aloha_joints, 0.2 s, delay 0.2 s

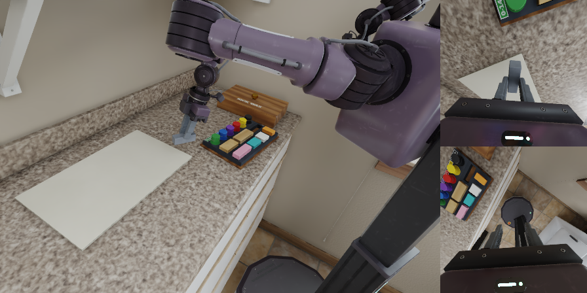R joints 151 31 -110 142 -54 41 -132, 268 -79 291, 0 0 -100, -39 -92 0, 48. L joints 105 57 -122 102 -81 -9 45, 452 383 103, 0 30 -96, -100 -1 0, 23. Torso joints 867. Base. Camera -190 684 577, 66 -47 -59, -49 -86 13
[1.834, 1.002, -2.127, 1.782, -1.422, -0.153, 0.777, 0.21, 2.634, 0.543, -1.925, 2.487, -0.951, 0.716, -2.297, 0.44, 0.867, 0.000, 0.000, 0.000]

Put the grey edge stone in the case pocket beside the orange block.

[1.904, 0.662, -2.234, 1.773, -1.347, 0.047, 1.168, 0.00, 2.636, 0.544, -1.922, 2.487, -0.950, 0.720, -2.295, 0.44, 0.865, 0.000, 0.000, 0.000]
